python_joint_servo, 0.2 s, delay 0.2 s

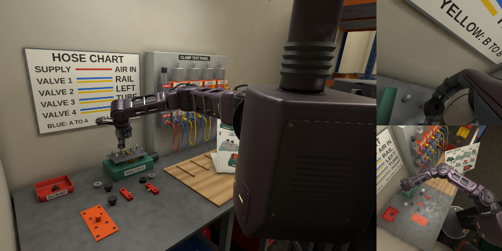R joints 83 64 -96 72 54 -77 92, 524 -509 130, -1 1 -100, 25 -97 -1, 24, tips 12 20 105, 20 57 105, 5 57 105, -8 35 48, -18 34 44. Torso joints 727. Base. Camera 203 325 497, 4 -95 -30, -100 -5 4
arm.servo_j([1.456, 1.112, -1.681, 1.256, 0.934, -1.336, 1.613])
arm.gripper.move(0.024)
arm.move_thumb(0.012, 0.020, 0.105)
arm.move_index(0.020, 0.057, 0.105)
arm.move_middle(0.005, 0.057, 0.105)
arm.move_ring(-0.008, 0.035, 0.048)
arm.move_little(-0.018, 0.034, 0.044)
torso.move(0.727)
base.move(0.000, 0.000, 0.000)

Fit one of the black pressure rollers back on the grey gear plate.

arm.servo_j([1.426, 1.057, -1.676, 1.133, 0.938, -1.295, 1.603])
arm.gripper.move(0.009)
arm.move_thumb(0.013, 0.032, 0.102)
arm.move_index(0.019, 0.051, 0.105)
arm.move_middle(0.005, 0.052, 0.104)
arm.move_ring(-0.008, 0.035, 0.047)
arm.move_little(-0.018, 0.034, 0.043)
